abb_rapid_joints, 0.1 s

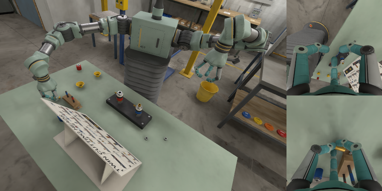R joints 82 53 -95 68 -117 92 28, 552 -450 19, 0 0 -100, -76 65 0, 4, tips 0 -2 144, 13 5 145, -13 5 145. L joints 141 68 -112 120 -107 129 46, 344 349 315, 0 -1 -100, 76 65 -1, 29, tips 0 22 133, 19 -11 132, -20 -11 132. Torso joints 353. Base. Camera 955 161 685, -70 -11 -71, -29 95 13
T_ROB_R: MoveAbsJ [81.9,53.3,-95.4,68.1,-117.5,92.0,28.2], vmax, fine, tool0;
T_ROB_R: g_MoveTo 3.8;
T_ROB_R: Set_thumb [0.0,-2.0,143.7];
T_ROB_R: Set_index [13.0,5.1,145.1];
T_ROB_R: Set_middle [-12.9,4.9,144.9];
T_ROB_L: MoveAbsJ [140.6,67.7,-111.9,119.9,-107.4,128.6,46.2], vmax, fine, tool0;
T_ROB_L: g_MoveTo 28.9;
T_ROB_L: Set_thumb [0.0,22.3,132.7];
T_ROB_L: Set_index [19.4,-11.1,132.3];
T_ROB_L: Set_middle [-19.7,-11.3,132.1];
Set_torso [352.8];
Set_base [0.0,0.0,0.0];

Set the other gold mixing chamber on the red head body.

T_ROB_R: MoveAbsJ [83.4,53.7,-95.7,68.9,-117.7,93.5,27.9], vmax, fine, tool0;
T_ROB_R: g_MoveTo 0.0;
T_ROB_R: Set_thumb [0.0,3.8,140.1];
T_ROB_R: Set_index [-2.2,-0.6,137.3];
T_ROB_R: Set_middle [1.9,0.7,137.0];
T_ROB_L: g_MoveTo 28.7;
T_ROB_L: Set_thumb [0.0,22.2,132.7];
T_ROB_L: Set_index [19.5,-11.2,132.3];
T_ROB_L: Set_middle [-19.9,-10.8,132.2];
Set_base [-0.1,-0.1,0.0];
